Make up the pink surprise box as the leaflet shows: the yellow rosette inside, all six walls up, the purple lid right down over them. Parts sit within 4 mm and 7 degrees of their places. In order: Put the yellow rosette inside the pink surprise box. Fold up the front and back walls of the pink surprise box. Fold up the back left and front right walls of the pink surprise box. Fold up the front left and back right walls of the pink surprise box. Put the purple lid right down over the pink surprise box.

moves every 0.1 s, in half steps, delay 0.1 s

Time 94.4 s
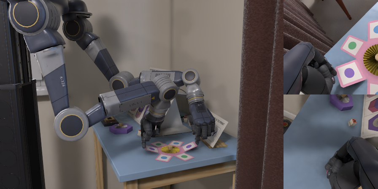C511 R500585457487597482481516597000t521544580i517550625m506543574r490540566l478539560e448551416 L548584462502600508485492599000t521456581i517451625m506456575r490460566l478461560e477537516

R516480503i500498499 L480486500
R514486501i500498499 L482490500
R510490501i500499499 L484494499i500502499
R506494499 Li500501500
Ri499501500 L494498501i500499500
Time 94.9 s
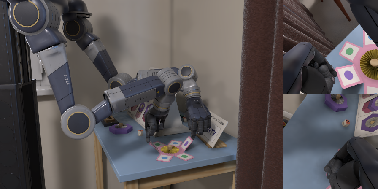C511 R504580458487597482481516597000t521544580i518545624m506543574r490540566l478539560e452549416 L544580462501600509485492599000t521456581i518454624m506456575r490460566l478461560e475538516

hold
R498500500
Ri499502501 L498500500i499498501
Ri499505502 Li499496502
Ri499503501 Li499497501
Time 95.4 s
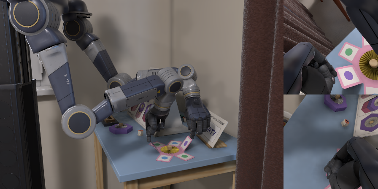C511 R504580457487597482481516597000t521544580i518545623m506543574r490540566l478539560e452549416 L544580462501600509485491599000t521456581i518454624m506456575r490460566l478461560e475539516

Ri499504501 Li500499500
hold
Ri499504501
Ri499505502
R492500501500498500500i498506502 L504498504
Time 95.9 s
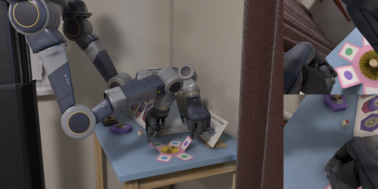C511 R504580457487597482481516597000t521544580i517547624m506543574r490540566l478539560e452549416 L544580462501600509485491599000t521456581i518455624m506456575r490460566l478461560e475538516

R476498498500496500500 L519498508500498500500
R466506497i499501500 L529504511500496500500i499497501
R466522497i500496499 L529520507i500498501
R476536498i501496499 L520534504
R490542499 L506542501
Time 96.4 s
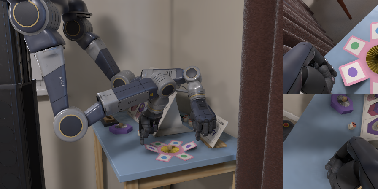C511 R498583457488598482480516597000t521544580i517550625m506543574r490540566l478539560e447551416 L550583463500600509484491598000t521456581i518453624m506456575r490460566l478461560e479536516

R500536500 L496534500
R506518501 L490518499
R506502503500500498500 L490502499
R504494502501502492500 L492494499498500504500
R502488500503502488500 L492490501499500508500
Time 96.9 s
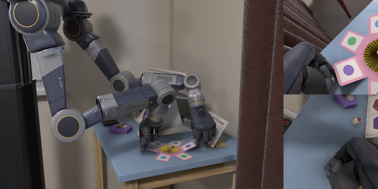C511 R499589457489598481480516597000t521544580i517548625m506543574r490540566l478539560e445552416 L549589463500600509484491598000t521456581i518453624m506456575r490460566l478461560e478536515

R502484500503502488500 L492484499499498508500
R506482501503504488500 L490480499497498510500
R508480501505504488500 L488478499497498512500
R510480501505504486500 L486480499497498512500
R514480503505504484500 L482482500497500512500
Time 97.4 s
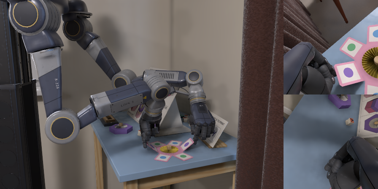C511 R501585457500599485485515598000t521544580i517548625m506543574r490540566l478539560e441552416 L547584463490599507483492598000t521456581i518453624m506456575r490460566l478461560e480535515

R516482503505502484500 L480484500499498512500
R518486502505502484500 L478486498499498512500
R520490502505504484500 L476488496497498514500
R520492502505504484500 L474492496497498514500
R520494504505504484500 L474496498497500512500
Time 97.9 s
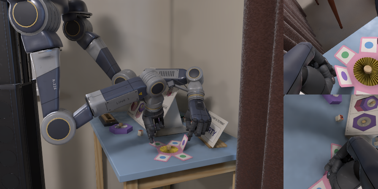C511 R507581458515598489490513599000t521544580i517548625m506543574r490540566l478539560e439553416 L541581462477597504482492598000t521456581i518453624m506456575r490460566l478461560e480534515

R520496504507504483500 L474498498497500512500
R520500502506502481500 L476500498497498514500
R518502502504502482500 L478502498499498514500
R516504503505504486500 L480506498499498510500
R516508503 L480506498
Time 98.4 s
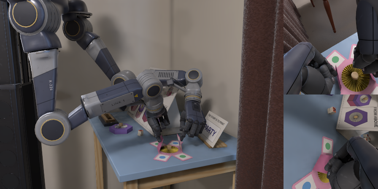C511 R514581459531595493495509599000t521544580i517548625m506543574r490540566l478539560e435553417 L534581462465594502483491598000t521456581i518453624m506456575r490460566l478461560e479535514

R512508503 L480508498500500502500
R506504501 L484510497
R502502502 L486510499
R502500500500500498500 L486510499
L488512499
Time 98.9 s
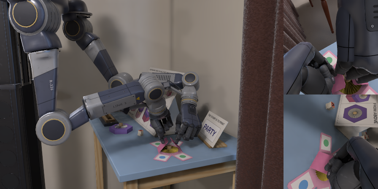C511 R517582459532595494496508600000t521544580i517548625m506543574r490540566l478539560e435553417 L530584461464593502482491598000t521456581i518453624m506456575r490460566l478461560e476538515

L490510501
L492508501
L494506501
L496504500
hold
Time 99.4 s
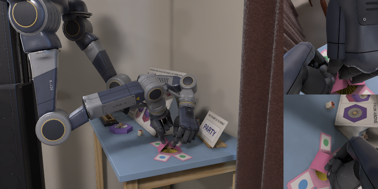C511 R517582459533594494496508600000t521544580i517548625m506543574r490540566l478539560e435553417 L528586461464593502482491598000t521456581i518453624m506456575r490460566l478461560e474539515

Li499499500
hold
hold
L498500500
L496502500
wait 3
Li499497501
Li499496501
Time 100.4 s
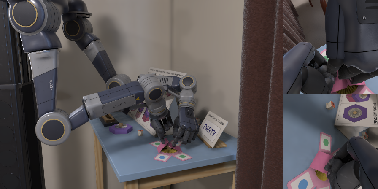C511 R517582459533594494496508600000t521544580i517548625m506543574r490540566l478539560e435553417 L528586461464593502482491598000t521456581i518454624m506456575r490460566l478461560e474539515

hold
Li499496501
hold
Li499495502
hold
hold
Li499494502
hold
Li499494502
hold
Li499494502
hold
hold
Li499493502
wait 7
Li498494502
hold
hold
Li499496501
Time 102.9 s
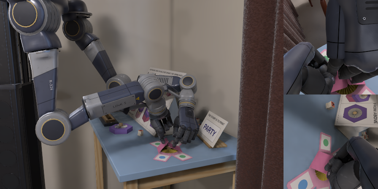C511 R517582459533594494496508600000t521544580i517548625m506543574r490540566l478539560e435553417 L528586461464593502482491598000t521456581i517452625m506456575r490460566l478461560e474539515

hold
Li499495501
Li499496501
Li499495502
hold
hold
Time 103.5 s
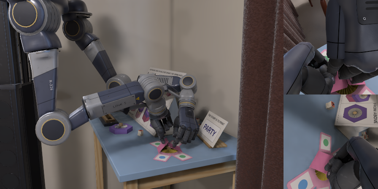C511 R517582459533594494496508600000t521544580i517548625m506543574r490540566l478539560e435553417 L528586461464593502482491598000t521456581i517452624m506456575r490460566l478461560e474539515

Li499496501
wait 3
Li499497501
hold
hold
Li499498501
Li499496501
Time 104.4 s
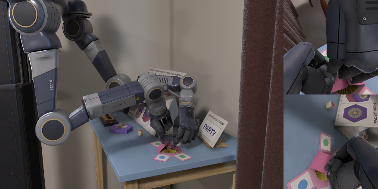C511 R517582459533594494496508600000t521544580i517548625m506543574r490540566l478539560e435553417 L528586461464593502482491598000t521456581i517452624m506456575r490460566l478461560e474539515

Li499497501
Li499495501
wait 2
Li499494502
Li498493502
hold
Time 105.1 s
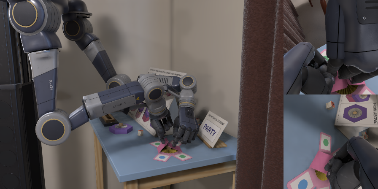C511 R517582459533594494496508600000t521544580i517548625m506543574r490540566l478539560e435553417 L528586461464593502482491598000t521456581i517453624m506456575r490460566l478461560e474539515

L498502500
L500496500
L504488500i499495501
R500500500 L508484501
R500500502 L510484501i500503499
R502504502 L510486501i500502499
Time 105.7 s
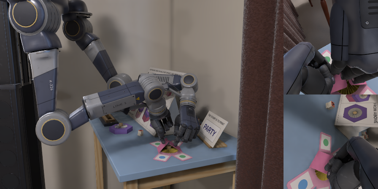C511 R517582459533594494496508600000t521544580i517548625m506543574r490540566l478539560e435553417 L529584461464593502482491598000t521456581i517450625m506456575r490460566l478461560e475538515

R504506502 L508490501i500501500
R508508501
R508510501
R506510501 L498498500
R504510502
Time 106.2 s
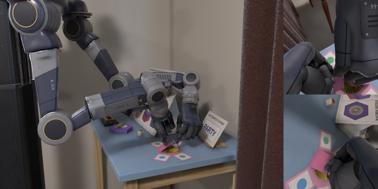C511 R519584459533594494496508600000t521544580i517548625m506543574r490540566l478539560e437553416 L531583461464593502482491598000t521456581i517453624m506456575r490460566l478461560e477537514

R502508500
R502508500
Ri499502501
R500508498i499503501
Ri499504501
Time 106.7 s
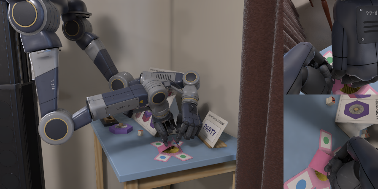C511 R520585460533594494495508600000t521544580i518545624m506543574r490540566l478539560e438553416 L531582461464593502482491598000t521456581i517453624m506456575r490460566l478461560e477537514

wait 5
Ri499505502
hold
Ri499506502
Ri499506502
Ri498507502
hold
Ri498507502
Ri498507502
Ri498508502
hold
hold
Ri498509502
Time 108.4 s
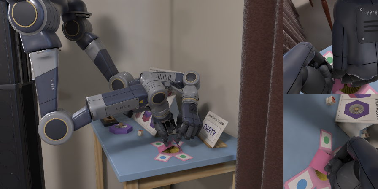C511 R520585460533594494496508600000t521544580i517546624m506543574r490540566l478539560e437553416 L531582461464593502482491598000t521456581i517453624m506456575r490460566l478461560e477537514

hold
hold
Ri498510503
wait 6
Ri498510502
hold
hold
hold
Ri498511503
hold
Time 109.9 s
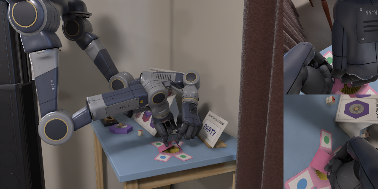C511 R520585460533594494496508600000t521544580i517547624m506543574r490540566l478539560e437553416 L531582461464593502482491598000t521456581i517453624m506456575r490460566l478461560e477537514

hold
hold
Ri498509502
hold
Ri498508502
Ri498509503
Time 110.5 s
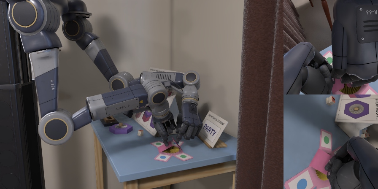C511 R520585460533594494496508600000t521544580i517549624m506543574r490540566l478539560e437553416 L531582461464593502482491598000t521456581i517453624m506456575r490460566l478461560e477537514

Ri498508503
hold
Ri498508502
hold
Ri498509502
Ri498507502
Ri498508503
Ri498509503
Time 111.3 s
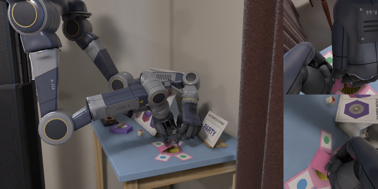C511 R520585460533594494496508600000t521544580i517548624m506543574r490540566l478539560e437553416 L531582461464593502482491598000t521456581i517453624m506456575r490460566l478461560e477537514

Ri499507502
Ri498508502
Ri499507502
Ri498508502
hold
Ri499507502
hold
R496504500i499507502 L500498502
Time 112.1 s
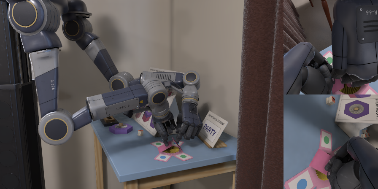C511 R520585460533594494496508600000t521544580i517548624m506543574r490540566l478539560e437553416 L531582461464593502482491598000t521456581i517453624m506456575r490460566l478461560e477537514

R494498499
R488490499i499505501 L502496502
R484484499i499502501 L504494502
R480482498i500497500 L506492501
R476484496i501496499 L510492501500500498500
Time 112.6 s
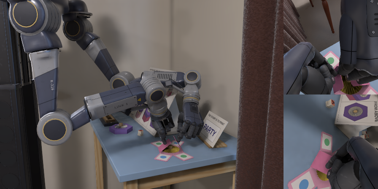C511 R518583459533594494496508600000t521544580i516555626m506543574r490540566l478539560e436553416 L532582461464593502482491598000t521456581i517453624m506456575r490460566l478461560e478536514

R474486496498498504500i501494498 L514492503499500494500
R476490498495498512500 L516494503501502490500
R480494498493498517500i500497499 L516496503503502488500
R480498498493496517500i500497499 L516498503503502490500
R480500498495496514500 L514498503501502490500
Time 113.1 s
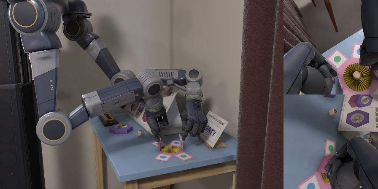C511 R511580458524597491493511599000t521544580i517548624m506543574r490540566l478539560e436553417 L537580462471596503483491598000t521456581i517453624m506456575r490460566l478461560e480535514

R482500500497498512500i500499500 L514498503501500490500
R484496499499512508500 L512496503501494492500
R484488497501534506500i500501501 L514488501503482494500
R479480492500552504500 L518478504506472495500
R472472484500562504500 L525470512508466495500
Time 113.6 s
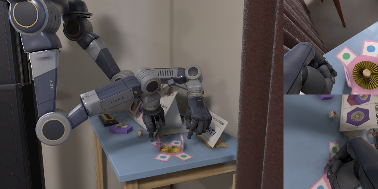C511 R506579457513598487508512599000t521544580i517547624m506543574r490540566l478539560e435553417 L542579462477597504474490596000t521456581i517453624m506456575r490460566l478461560e479535515

R471470472502566504500 L530470523510464495500
R477474462502566504500 L529474536510464495500
R488482457502566504500 L518482549510464495500
R500492454502568504500 L503492558510464497500
R514498455504568502500 L485500560510464497500
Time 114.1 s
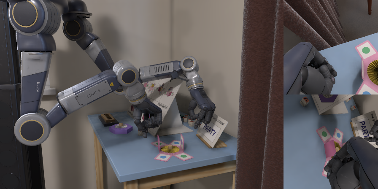C511 R501572448500599485565511576000t521544580i518546624m506543574r490540566l478539560e421553418 L549572472480598505442484580000t521456581i517453624m506456575r490460566l478461560e477537517

R526502459504566502500 L471502557510464497500
R533508465504566502500 L460508550510466499500
R533514469504568500500 L456514542510466501500
R532520475504568500500 L457520532510464501500
R529524483504566500500 L462524523510464501500
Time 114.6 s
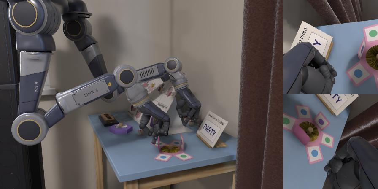C511 R508575438491599493597510521000t521544580i518546624m506543574r490540566l478539560e419553419 L540575486480598507419479554000t521456581i517453624m506456575r490460566l478461560e464546521

R519526488504566500500 L471528515510464503500
R509528493504568498500 L483530508510464503500
R504532498502556498500 L490532503508472503500
R500536498502532498500 L494536501506484503500
R498528500502514498500 L498528500
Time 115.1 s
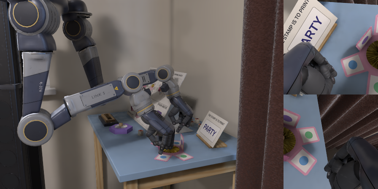C511 R512583436490600501594510466000t521544580i518546624m506543574r490540566l478539560e422553418 L535583489475596508407474525000t521456581i517453624m506456575r490460566l478461560e455549521

R498512500500504500500
L498500502500500498500
hold
hold
R493504509500508500500 L508504497500508500500
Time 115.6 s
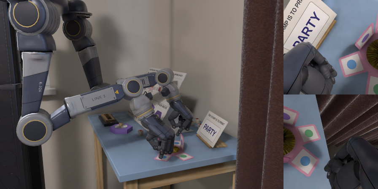C511 R512586436491600502592509463000t521544580i518546624m506543574r490540566l478539560e421553418 L535586489475596508406474524000t521456581i517453624m506456575r490460566l478461560e454550521

R489508517500516500500 L513508493500516500500
R493514517500512500500 L509512493500512500500
R497516510500506500500 L502516496
R498514504 L498514496
R500508504 L496510496
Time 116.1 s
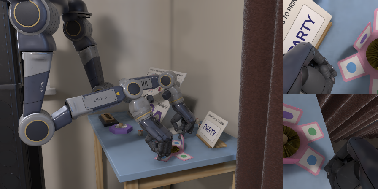C511 R511589439491600503589510455000t521544580i518546624m506543574r490540566l478539560e422553417 L537589488476596510409474531000t521456581i517453624m506456575r490460566l478461560e456549521

R501504506 L495504494
R501502508 L493502493
R503502510 L493502493
R503502510i499503501 L493502493
R501500506i499503501 L493500495i500497501
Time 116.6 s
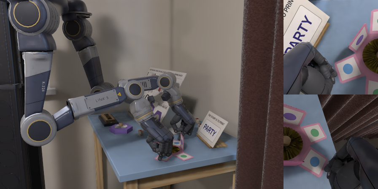C511 R512590440491600502589509455000t521544580i518545624m506543574r490540566l478539560e424553417 L536590486476597510408474531000t521456581i517454624m506456575r490460566l478461560e456549521

R498498504 L496496496
R498496504i499504501 L496494496
R500492502i499504501 L498492496
R500488502 L495488494i500499500
R500484504i499504501 L495484494
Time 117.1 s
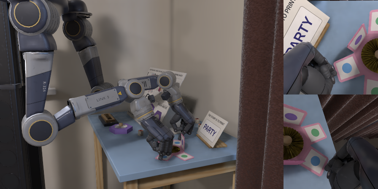C511 R512589441490600502589510455000t521544580i517548624m506543574r490540566l478539560e425553417 L536589486476596510408474531000t521456581i517451625m506456575r490460566l478461560e456549521

R501480506 L495482494
R501478508 L493480493i499498501
R503478512 L491478489
R505478514 L491478487
R505478516 L491480485i500501500
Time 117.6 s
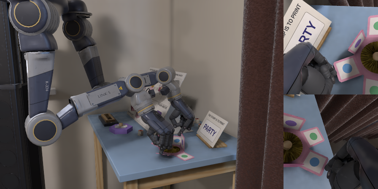C511 R513584442490600502589509455000t521544580i517548625m506543574r490540566l478539560e427553417 L535583485476597510408474530000t521456581i517450625m506456575r490460566l478461560e457549520

R505482516 L491484485
R505488514 L491488485
R503492512 L493490487
hold
Ri499504501 L496498496i500499500
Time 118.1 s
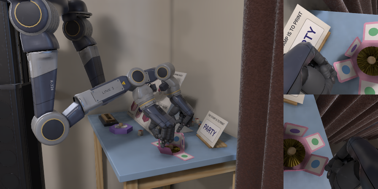C511 R514580445491600502589509455000t521544580i517548625m506543574r490540566l478539560e432553417 L534580482476597510408474531000t521456581i517453624m506456575r490460566l478461560e458548519

hold
Ri499504501
hold
R498498498 L498500502i499497501
R495498486500498500500i499504501 L505498516
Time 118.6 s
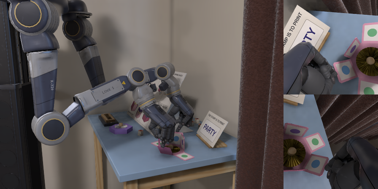C511 R514580445491600503589510455000t521544580i517548625m506543574r490540566l478539560e432553417 L534580482476596510409474531000t521456581i518454624m506456575r490460566l478461560e458548519

R492500473 L515500531i499497501
R489514471i500501500 L515514531500498500500
R488532477i500499500 L510532525i500499500
R491540487 L505540514
R496540498 L500538502i500501500
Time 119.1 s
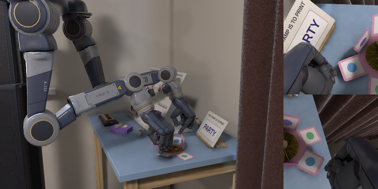C511 R512584439490599503589510456000t521544580i517547624m506543574r490540566l478539560e426553417 L537584488475596510409473530000t521456581i517453624m506456575r490460566l478461560e458548521

R501526506 L495524494i500498501
R503510508 L493510491498500498500i500498501
R503496506504500498500 L493498495492498497500
R500490504508502497500 L496490498487496493500
R500486504510504497500 L494484499483494491500
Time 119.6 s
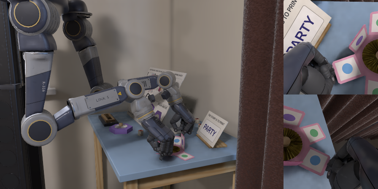C511 R513589440491600504589510456000t521544580i517548625m506543574r490540566l478539560e424553417 L536589487477597506408476530000t521456581i518452625m506456575r490460566l478461560e455549521

R503484506512504499500 L492482497483494493500
R503480508512504499500 L491480493481494494500
R505480510512504499500 L491482491479492492500
R505480514514504497500 L489482489477490490500
R505482516516506497500 L487482487477490492500
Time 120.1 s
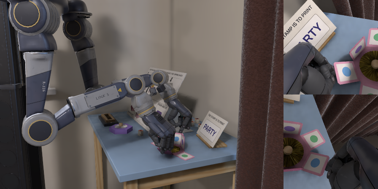C511 R514584443493598516588514454000t521544580i517548625m506543574r490540566l478539560e425553417 L535584484484598487404488527000t521456581i518452625m506456575r490460566l478461560e448551522

R508486517516506499500 L485484485477490492500
R510488519516504499500 L484488483477488492500
R510492521516504499500 L484494481479486492500
R510494521514504499500 L484496479479486492500
R508496521514504499500 L484498479479488494500
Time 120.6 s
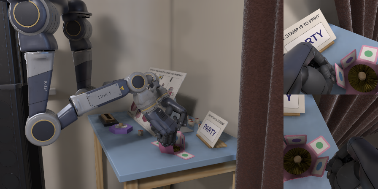C511 R517581449496595531586519452000t521544580i517548625m506543574r490540566l478539560e427553417 L531581479494594465401500517000t521456581i518452625m506456575r490460566l478461560e438553524

R508500519516504499500 L484500481479486494500
R508504517516504499500 L486502483479484494500
R507504515516504499500 L486506483481486494500
R507506515 L488508483490492497500
R507508515504500500500 L490508483496496498500
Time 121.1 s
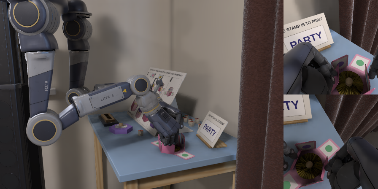C511 R520581454498590544584525452000t521544580i517548625m506543574r490540566l478539560e428553417 L528581473505586449400507503000t521456581i518452625m506456575r490460566l478461560e427553525

R505506512 L492510483
R503504506 L493510485
L493512489
L493512491
R498498500 L493510493
